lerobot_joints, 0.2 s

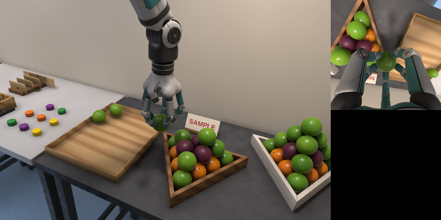R joints -2 44 102 1 34 -75, 596 17 1019, 0 0 -100, 25 97 1, 44, tips 0 -29 147, 30 -9 147, 18 25 147, -18 25 146, -29 -9 146. Torso joints 892. Base. Camera 194 -467 1404, 57 66 -49, 77 -64 4
{"j1.pos": -1.5, "j2.pos": 44.1, "j3.pos": 101.7, "j4.pos": 0.6, "j5.pos": 33.7, "j6.pos": -74.5, "grip.pos": 28, "thumb_x.pos": 0.0, "thumb_y.pos": -28.7, "thumb_z.pos": 146.6, "index_x.pos": 29.6, "index_y.pos": -9.3, "index_z.pos": 146.7, "middle_x.pos": 17.9, "middle_y.pos": 25.2, "middle_z.pos": 146.5, "ring_x.pos": -18.2, "ring_y.pos": 24.6, "ring_z.pos": 146.3, "little_x.pos": -28.8, "little_y.pos": -9.1, "little_z.pos": 146.4, "t1.pos": 891.6, "forward.pos": 0.0, "left.pos": 0.0, "turn_left.pos": 0.0}

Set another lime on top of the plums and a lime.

{"j1.pos": 3.4, "j2.pos": 45.1, "j3.pos": 98.0, "j4.pos": -0.2, "j5.pos": 36.8, "j6.pos": -74.8, "grip.pos": 19, "thumb_x.pos": 0.0, "thumb_y.pos": -17.5, "thumb_z.pos": 141.9, "index_x.pos": 13.6, "index_y.pos": -3.5, "index_z.pos": 139.7, "middle_x.pos": 8.3, "middle_y.pos": 11.5, "middle_z.pos": 140.0, "ring_x.pos": -9.9, "ring_y.pos": 11.9, "ring_z.pos": 140.2, "little_x.pos": -14.5, "little_y.pos": -4.3, "little_z.pos": 139.6, "t1.pos": 891.6, "forward.pos": -0.2, "left.pos": 0.1, "turn_left.pos": 0.0}
